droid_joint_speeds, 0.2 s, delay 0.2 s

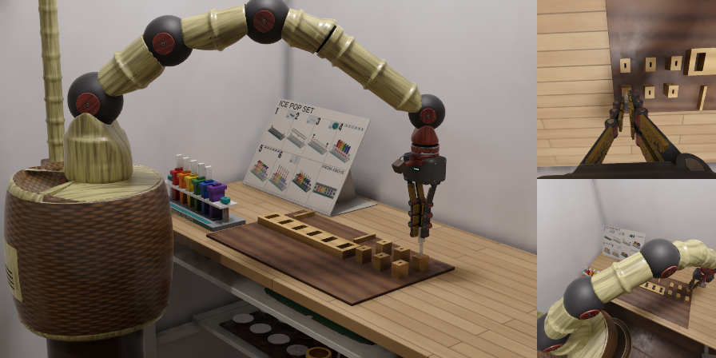R joints 30 52 15 59 0 54 -44, 698 -383 111, 1 0 -100, -23 97 0, 7. Torso joints 273. Base. Camera -406 -1923 767, 40 87 -28, 91 -42 0

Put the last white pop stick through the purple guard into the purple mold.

[0.00, -0.04, -0.01, 0.02, 0.00, 0.02, 0.00, 1.00, 0.000, 0.000, 0.000, 0.00]
